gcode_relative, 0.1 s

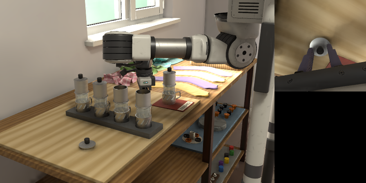R 620 -87 44, 0 0 -100, 61 -79 0, 34. Base. Camera -31 996 540, 50 -80 -33, -85 -53 -2

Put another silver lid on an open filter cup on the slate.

G91 G1 X0.0 Y0.0 Z0.0 A0.0 B0.0 C0.0 S11.3
